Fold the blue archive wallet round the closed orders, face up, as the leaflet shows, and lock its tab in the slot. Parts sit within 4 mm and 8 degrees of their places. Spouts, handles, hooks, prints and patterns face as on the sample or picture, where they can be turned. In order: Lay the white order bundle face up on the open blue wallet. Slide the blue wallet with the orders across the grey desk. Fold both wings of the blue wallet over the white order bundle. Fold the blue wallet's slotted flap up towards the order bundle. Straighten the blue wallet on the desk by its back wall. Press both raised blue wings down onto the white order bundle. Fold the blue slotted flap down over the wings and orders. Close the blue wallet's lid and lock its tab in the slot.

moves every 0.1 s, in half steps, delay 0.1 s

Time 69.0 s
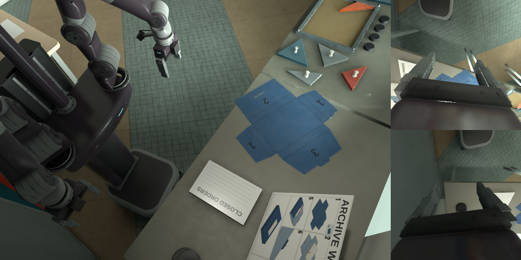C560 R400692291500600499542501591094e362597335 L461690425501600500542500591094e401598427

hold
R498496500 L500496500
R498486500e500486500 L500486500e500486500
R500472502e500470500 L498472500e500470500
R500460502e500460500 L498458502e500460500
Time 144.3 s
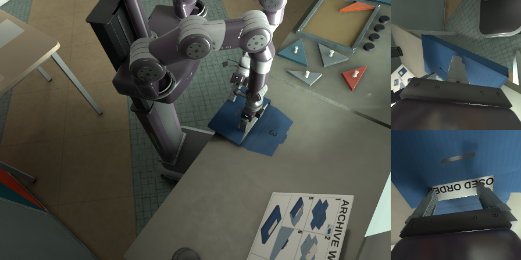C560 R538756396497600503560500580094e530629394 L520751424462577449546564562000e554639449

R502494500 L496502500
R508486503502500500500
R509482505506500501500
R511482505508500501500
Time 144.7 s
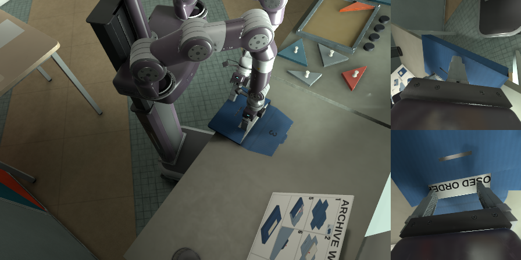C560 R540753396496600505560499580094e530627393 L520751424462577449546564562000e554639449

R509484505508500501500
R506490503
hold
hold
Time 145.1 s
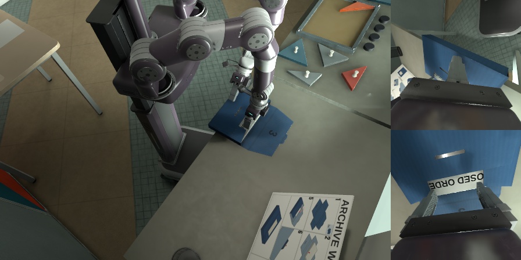C560 R542751397495600508560496580094e530626392 L520751424462577449546564562000e554639449

hold
R507498513498498504500
R517498526491498509500
R519498528486498513500
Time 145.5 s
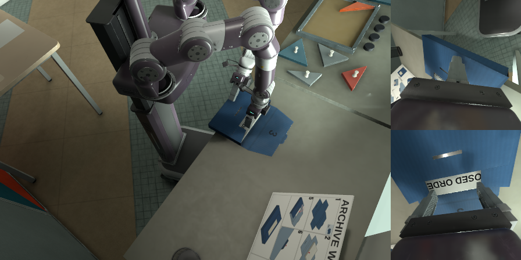C560 R543751400492600506559500581094e531626395 L520751424462577449546563562000e554639449

R514510516491500509500
R504522502
R496518496500500500500
R493506491
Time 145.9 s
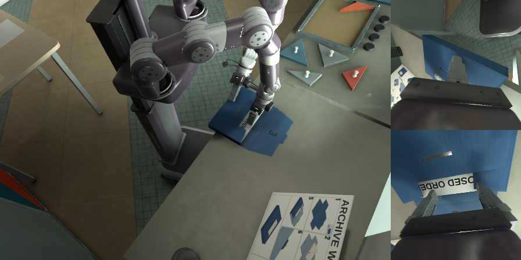C560 R545754402488599502559506581094e531630398 L520751424462577449546564562000e554639449

R493498493
R495492495
R496486498
R498482498498500500460
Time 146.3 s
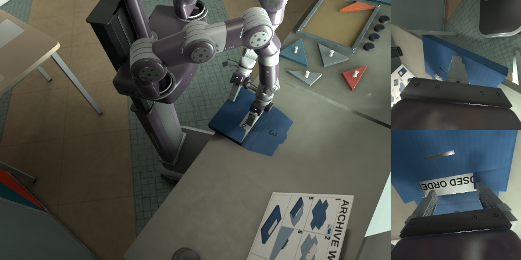C560 R545753401488599502559506581094e531629398 L520751424462577449546564562000e554639449

R499484492499500494460
R498488482499500488460
R497492475498500484460
R499494478498500484460
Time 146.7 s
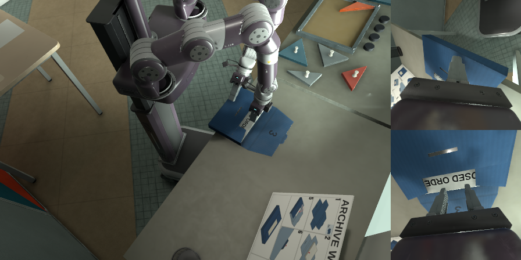C560 R545750397495600500559502581015e530625396 L520751424462577449546564562000e554639449

R500496486499502490485
hold
hold
hold
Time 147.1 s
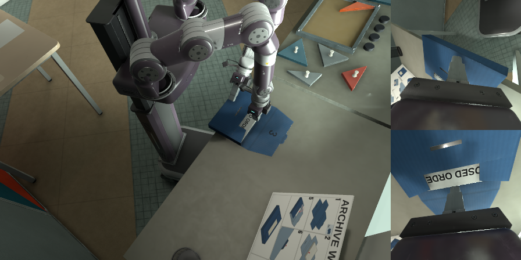C560 R545750396500600500560500580000e530624395 L520751424462577449546564562000e554639449

hold
R508500519502498502500
R519502543504500504500
R525504559505500507500
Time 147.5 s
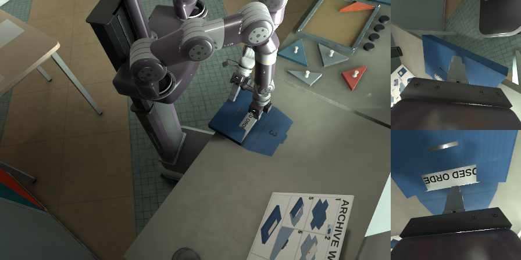C560 R547750400498600501559500581000e530625398 L520751424462577449546563562000e554639449

R527506566507500509500
R522506553507500507500
R516510536
R508518519
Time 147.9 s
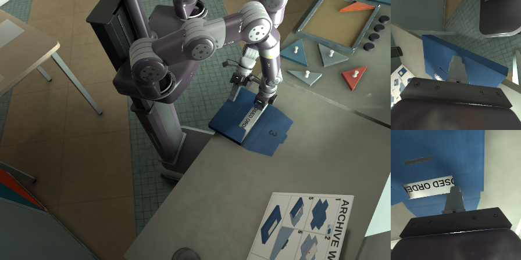C560 R552752411493600505559500580000e530630404 L520751424462577449546564562000e554639449

R503522506502500500500
R502514502
R502502502500500500500
R502490502
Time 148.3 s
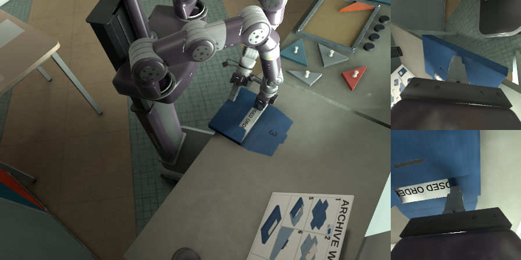C560 R553755412493600505559500580000e531633404 L520751424462577449546563562000e554639449

R502480500
R500482498
R498490498
hold
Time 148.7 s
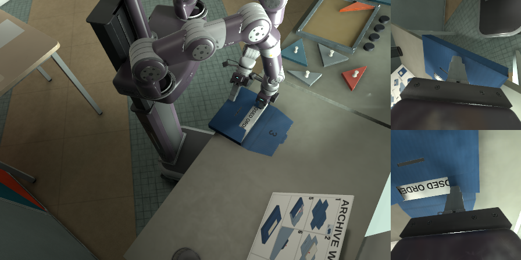C560 R554752412493600505559500580000e530630404 L520751424462577449546564562000e554639449

hold
hold
R510496481498500496500
R527494461495500491500
R539492442493500491500
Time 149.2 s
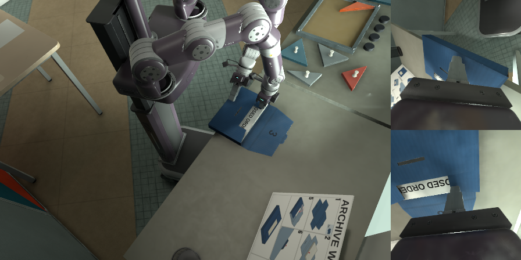C560 R555751410495600504559500581000e531630402 L520751424462577449546564562000e554639449

R542492430493500491500
R540496420
R536500414
R535504405498500498500
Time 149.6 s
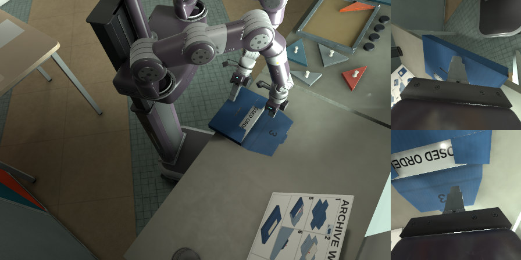C560 R564751394499600501559500580000e532632391 L520751424462577449546564562000e554639449

R534508403
R540514414 L496504500500500500500
R548520433 L496504500498500498500
R546522455 L496504500497500494500
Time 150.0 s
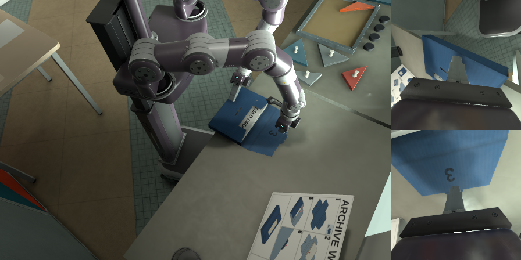C560 R573753376500600500559500580000e533641379 L520751424462577448547564561000e554639450

R538524472 L494504499493498489500
R520518486 L494506501493498489500
R504512496 L494508501495500491500
R500508500 L496508502495500491500
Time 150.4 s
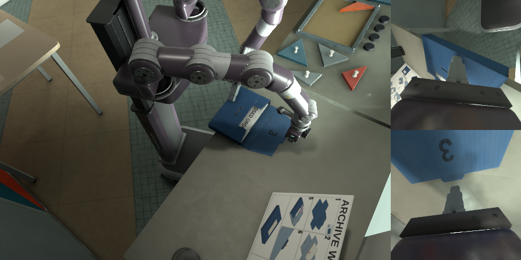C560 R579758370500600500559500580000e532650377 L520752424468577444552563558000e554641451

R498506502 L496510502493498491500
R498504502 L496510500495498491500
L496510500497500494500
L498508498
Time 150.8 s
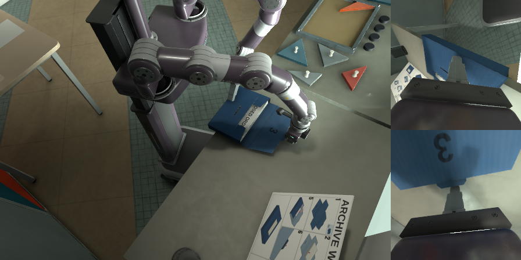C560 R579759370500600500559500580000e532651377 L519752425473576441555563555000e554643453

hold
hold
R498500500
R496498500
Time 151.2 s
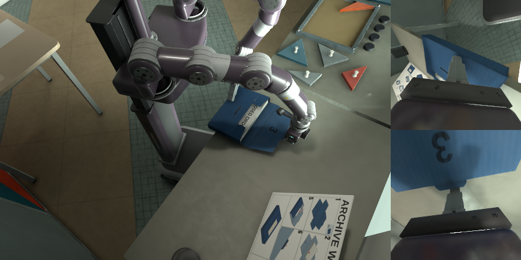C560 R579759370500600500559500580000e532651377 L519752425473576441555563555000e554643453

R492496501
R488492503
R486490502
R488488503
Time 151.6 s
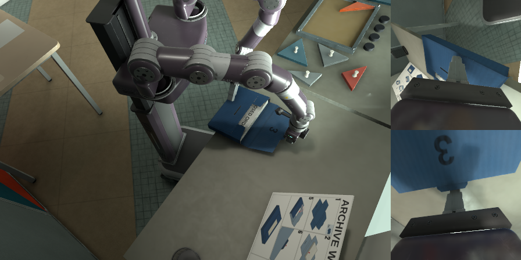C560 R578758371500600500559500580000e532648377 L519752425473576441555563555000e554643453

R492484503
R494480503
R494474503
R492472503
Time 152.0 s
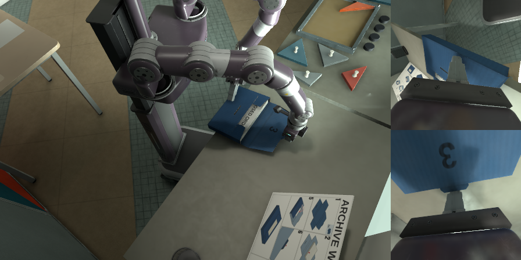C560 R576755371500600500559500580000e532642378 L519752425473576441555563555000e554643453

R491472505
R489470507
R487466509
R483466510 L500506496502498500500
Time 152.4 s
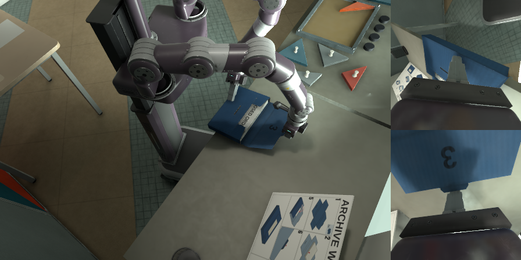C560 R575749372500600500559500580000e532635378 L519752425473576441555563555000e554643453

R478466514 L500504496504498502500
R470470517 L502502496507498509500
R463472522 L502498496513498514500
R459470527 L502498496513498512500
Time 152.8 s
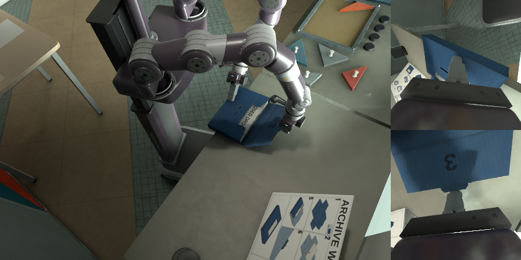C560 R570742376501600500559500580000e531625381 L520752425469576443552564557000e554641451

R456464531
R452462533
R450466534 L498502500500500500500
R450474534
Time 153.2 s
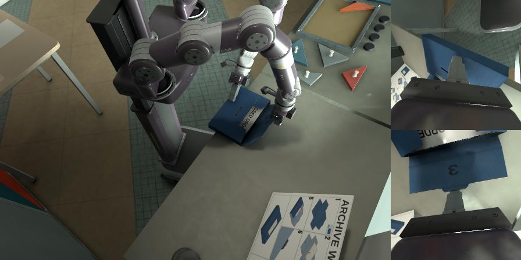C560 R561735383501600500559500580000e528614385 L520751424467577446550563560000e554640450

R447482536
R445488538
R443492538
R443498538
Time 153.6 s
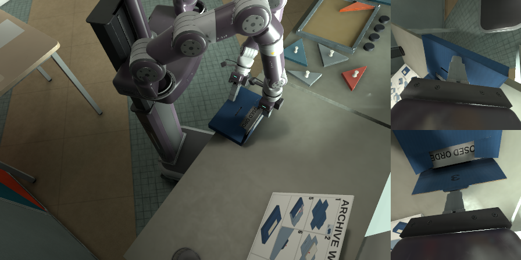C560 R550731391501600500559500580000e525608391 L520751424466577446550563559000e554640450

R443508540
R445514538
R450514532
R457506527
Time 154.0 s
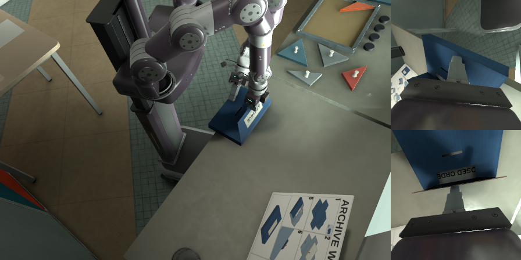C560 R538733399500600500559500580000e523608398 L520751424466577446550563559000e554640450

R467490520
R487482509
R509484493
R529490479
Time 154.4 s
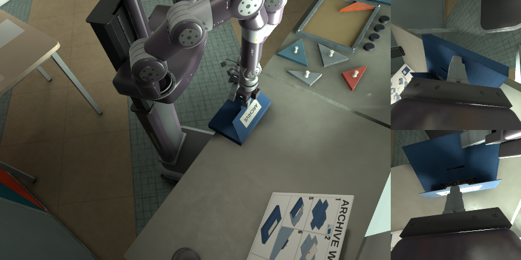C560 R534732402500600500559500581000e522605400 L520751424466577446550563559000e554640450

R539494472
R544496469
R544496469
R542496471
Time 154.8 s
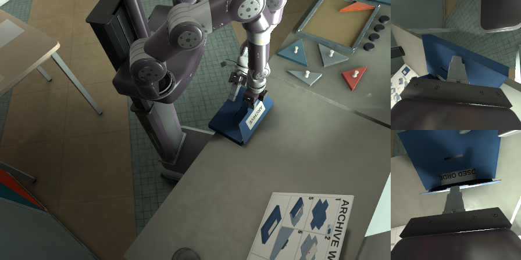C560 R542730396499600500559500581000e523605394 L520751424466577446550563559000e554640451

R535498476
R524500483
R513500491
hold
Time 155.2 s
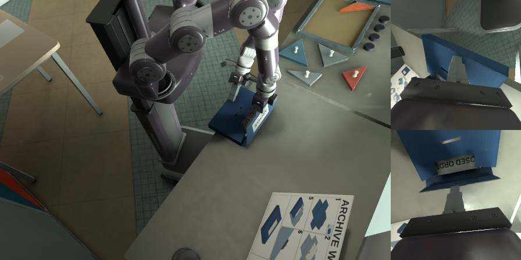C560 R548729392499600500559500581000e524606391 L520751424466577446550563559000e554640451

hold
hold
R513504491
R526508481
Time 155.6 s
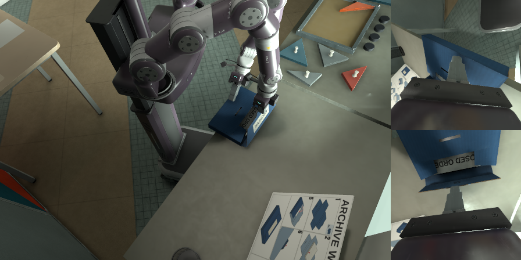C560 R548729391500600500559500581000e524607391 L520751424466577446550563559000e554640450

R533512476
R533516476
R528520481
R520524486
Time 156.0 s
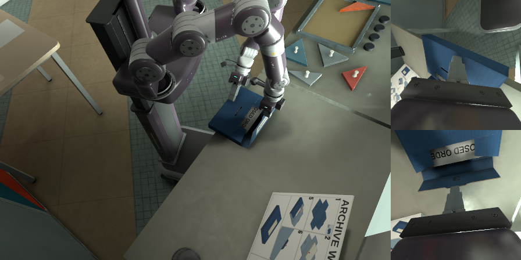C560 R555732386500600500559500581000e527612387 L520751424466577446550563559000e554640451

R511524493
R504524498
R500522500
R498520502
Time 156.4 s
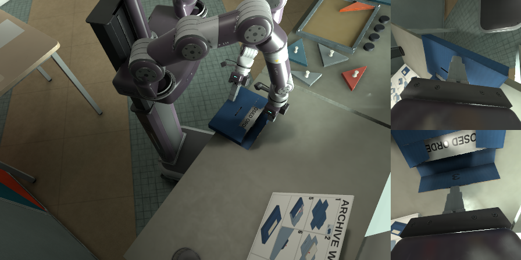C560 R557737385500600500559500581000e528616386 L520751424466577446550563559000e554640450

hold
hold
hold
R516512488
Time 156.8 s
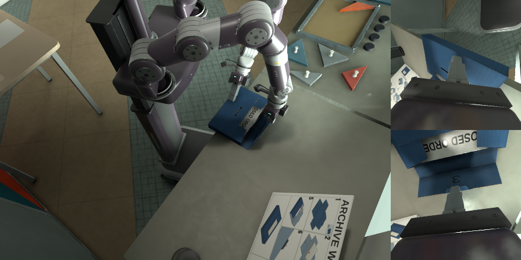C560 R557738385500600500559500580000e528617386 L520751424466577446550563559000e554640450

R533522476
R540532470
R537538474
R531544477
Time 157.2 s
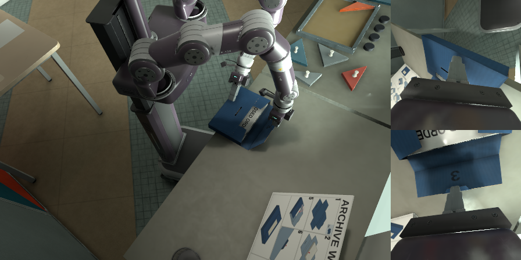C560 R564743380500600500559500580000e531625382 L520751424466577446550563559000e554640451

R526548481
R522550482
R520548482
R518540486
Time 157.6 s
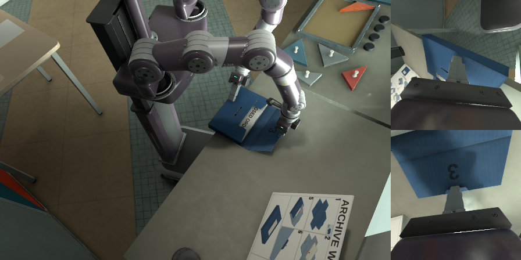C560 R570753376500600500559500580000e532639380 L520751424466577446550563559000e554640450

R513530489
R500520498
R487514507
R485512510
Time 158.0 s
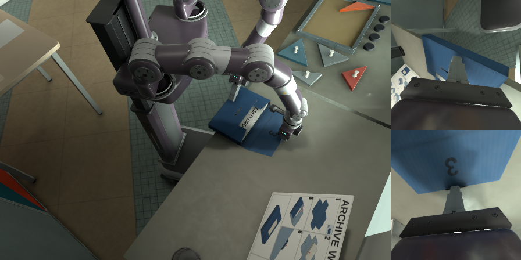C560 R572759374500600500559500580000e532644379 L520751424466577446550563559000e554640450

R487514509
R491508505
hold
hold
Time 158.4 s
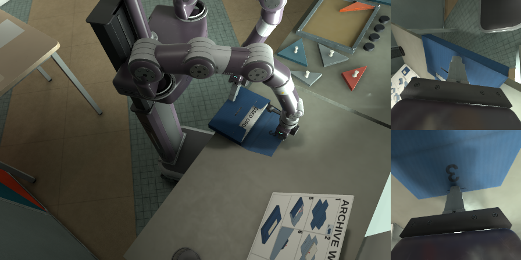C560 R570761375500600500559500580000e532645380 L520751424466577446550563559000e554640450

R496502500
R502494496
R509486491
R518482486
R522486482
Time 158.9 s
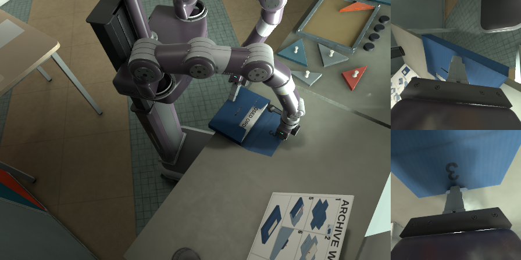C560 R572759374500600500559500580000e532644379 L520751424466577446550563559000e554640450

R524490481
R520492484
R507494495
R494494503
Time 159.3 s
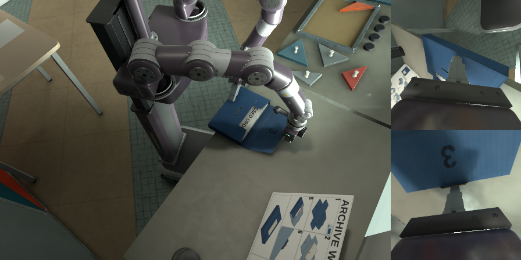C560 R576757371500600500559500580000e532646377 L520751424466577446550563559000e554640450

R483486510
R474478517
R471466521
R469456521
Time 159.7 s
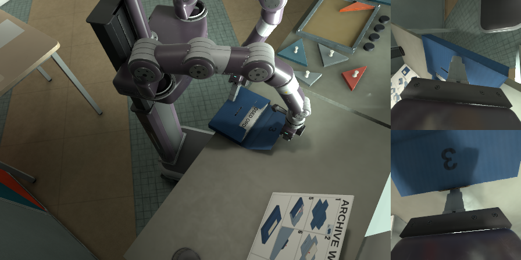C560 R573754374500600500559500580000e532638379 L520751424466577446550563559000e554640450

R467450520
R463448524
R456448529
R452452535
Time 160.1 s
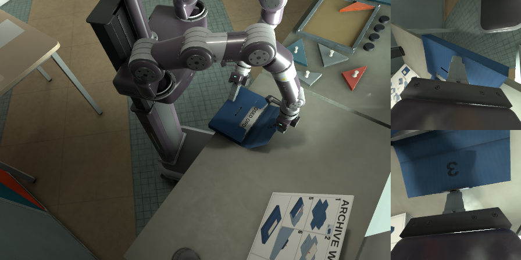C560 R565742379501600500559500580000e530624383 L520751424466577446550563559000e554640450

R445466538
R443482538
R443506540
R445522538
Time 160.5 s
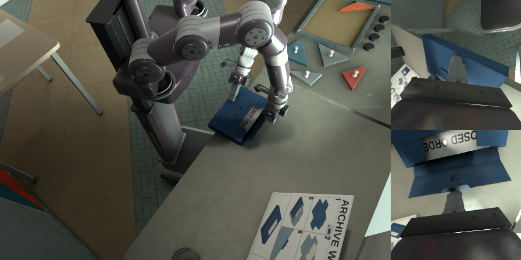C560 R555738387501600500559500580000e528616388 L520751424466577446550563559000e554640450

R456534529
R469540521
R480538512
R487536509
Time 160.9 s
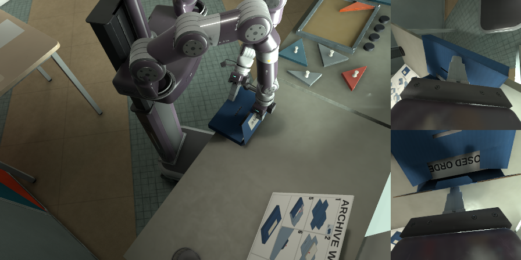C560 R547745393500600500559500581000e529621392 L520751424466577446550563559000e554640450

R491530505
R494520501
R498512500
hold
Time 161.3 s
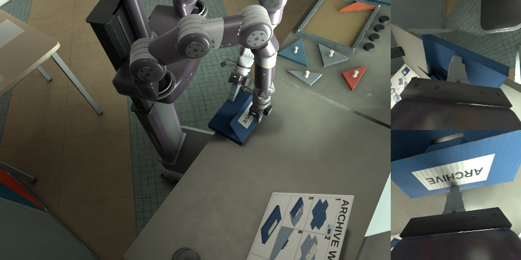C560 R546751394500600500559500580000e530625393 L520751424466577446550563559000e554640450

hold
hold
R496504500
R494508501
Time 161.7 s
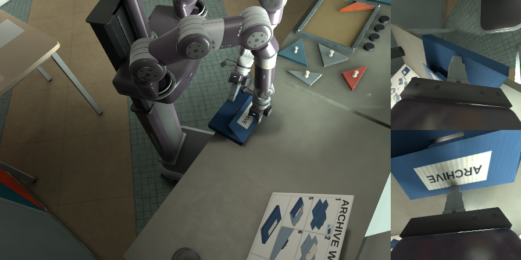C560 R546751394500600500559500580000e530626393 L520751424466577446550563559000e554640450

R492508503
R492504503
R492504503
R492506503
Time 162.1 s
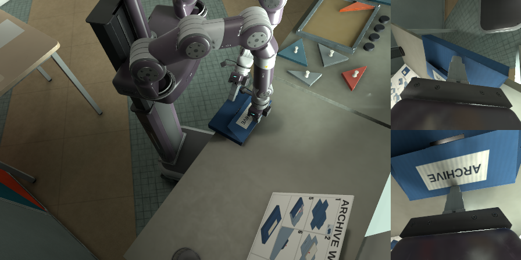C560 R545752394500600500559500580000e530626394 L520751424466577446550563559000e554640450

hold
hold
hold
hold
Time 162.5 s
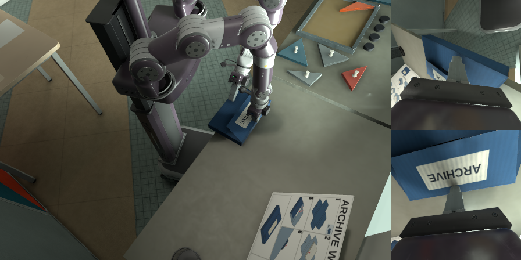C560 R544752395500600500559500580000e530626394 L520751424466577446550563559000e554640450

R492506503
R485506508
R476504515
R467504522
